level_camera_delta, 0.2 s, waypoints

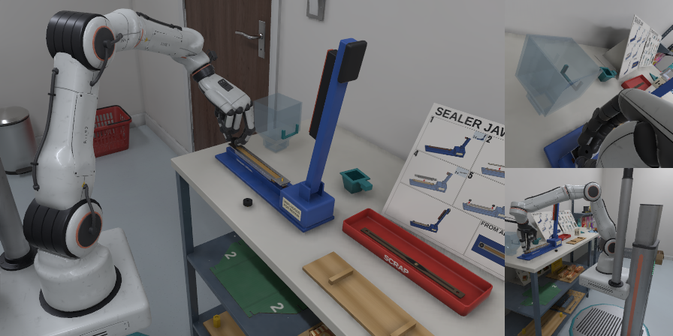R -47 594 1160, 0 100 0, 89 0 -45, 15, tips 22 49 175, 33 86 177, 9 86 177, -15 61 79, -31 59 72. Base. Camera 670, 1 52 86, 100 -1 0

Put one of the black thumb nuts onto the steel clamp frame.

R500501501500528500486t501514496i499494498m500494498r500500500l501499500 B500500500
